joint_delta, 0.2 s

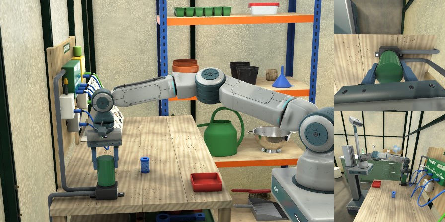R joints 44 74 65 54 -63 80 89, 701 -239 113, 1 -1 -100, 99 10 1, 57. Torso joints 553. Base. Camera 578 1207 650, -6 -97 -24, -100 6 -2

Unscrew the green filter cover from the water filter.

R495515525480475525220490 T499 B500500500
